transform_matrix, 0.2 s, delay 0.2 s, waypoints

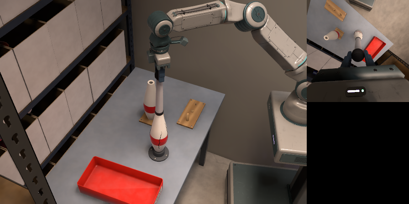R 655 104 497, 0 -1 -100, -40 92 -1, 37. Base. Camera 531 1066 1325, 11 -70 -71, -99 -15 -1
matrix: -0.916 -0.402 -0.002 0.655 -0.402 0.916 -0.009 0.104 0.006 -0.007 -1.000 0.497; gripper: 0.037
base: 0.000 0.000 0.000

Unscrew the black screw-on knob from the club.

matrix: -0.871 -0.491 -0.003 0.656 -0.491 0.871 0.000 0.103 0.003 0.002 -1.000 0.491; gripper: 0.050
